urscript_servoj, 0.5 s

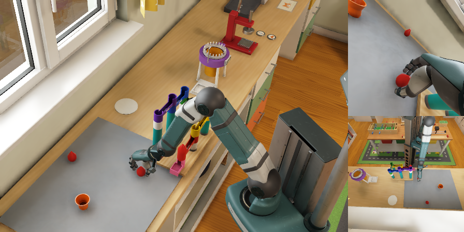R joints 62 39 121 -17 0, 316 -443 37, 0 0 -100, 47 -88 0, 49, tips 15 14 124, 21 78 125, 4 78 125. Torso joints 582. Base. Camera 854 676 1573, -37 -61 -70, -88 48 5
servoj([1.0763, 0.6775, 2.1173, -0.2988, 0.0041])
rq_move(125)
set_thumb([0.015, 0.014, 0.124])
set_index([0.021, 0.078, 0.125])
set_middle([0.004, 0.078, 0.125])
set_torso([0.582])
set_base([0.000, 0.000, 0.0000])

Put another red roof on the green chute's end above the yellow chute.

servoj([1.0759, 0.6923, 2.1139, -0.3115, 0.0044])
rq_move(167)
set_thumb([0.015, 0.022, 0.124])
set_index([0.021, 0.068, 0.125])
set_middle([0.004, 0.069, 0.125])
set_base([0.000, 0.000, 0.0003])
